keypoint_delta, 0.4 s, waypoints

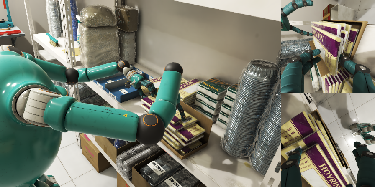R 146 585 800, 1 100 1, -98 1 -21, 126, tips 0 -78 144, 12 74 146, -12 74 146. L 87 591 1003, 67 45 -59, -26 89 38, 40, tips 0 29 145, 12 -28 147, -12 -28 147. Base. Camera 1564, 3 50 87, 100 -5 0

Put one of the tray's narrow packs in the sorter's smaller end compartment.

R495502509488502499505499499t500507503i500500501m500500500 L500500500502495498499503502i500500500m500500500 B500500500
